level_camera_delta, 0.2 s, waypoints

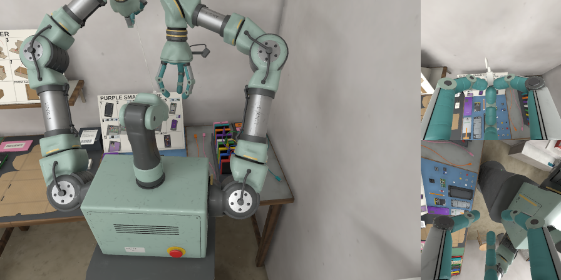R -94 437 725, -3 97 -26, -13 -26 -96, 44, tips 0 -30 147, 26 15 147, -26 15 147. L -268 302 1013, -4 64 77, 85 -39 37, 6, tips 0 14 133, 11 -9 133, -5 -3 129. Base. Camera 1002, 1 66 75, 100 -2 0

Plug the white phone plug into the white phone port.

R501500500500500500499i500500500m500500500 L501500500500500500494t500496497i498505497m499499501 B503503553
